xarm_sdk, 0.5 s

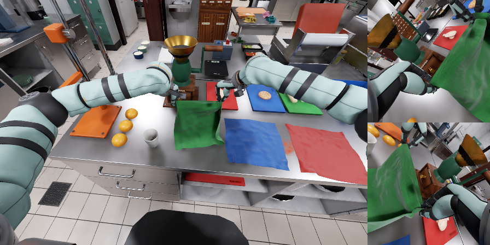R 589 -100 1020, 0 0 -100, 69 73 0, 0, tips 13 30 105, 20 41 105, 4 42 107. L 550 94 1021, 0 -1 -100, -99 13 0, 0, tips 13 -35 105, 22 -41 105, 2 -38 106. Base. Head 6 46. Camera 111 8 1424, 64 7 -77, 10 -100 -1
right.set_servo_cartesian([589.1, -99.8, 1020.3, -180.0, 0.0, 136.5])
right.set_gripper_position(0)
right.move_thumb(13.4, 30.0, 105.5)
right.move_index(19.8, 40.6, 105.1)
right.move_middle(4.2, 41.7, 106.8)
left.set_servo_cartesian([549.8, 94.2, 1021.4, -179.9, -0.4, -97.2])
left.set_gripper_position(0)
left.move_thumb(13.1, -34.8, 105.2)
left.move_index(22.1, -41.0, 105.2)
left.move_middle(2.4, -38.2, 105.6)
base.move(0.0, 0.0, 0.0)
head.move(5.6, 45.8)

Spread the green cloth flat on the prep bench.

right.set_servo_cartesian([594.8, -103.5, 1088.2, -180.0, -0.1, 122.1])
right.move_thumb(14.3, 50.6, 97.3)
right.move_index(16.0, 29.6, 100.2)
right.move_middle(4.2, 33.0, 102.5)
left.set_servo_cartesian([574.8, 107.2, 1089.2, -179.8, -0.2, -99.2])
left.move_thumb(14.9, -54.1, 97.3)
left.move_index(16.7, -31.5, 100.8)
left.move_middle(4.0, -32.1, 102.3)
base.move(0.0, -0.1, 0.0)
head.move(5.7, 45.8)
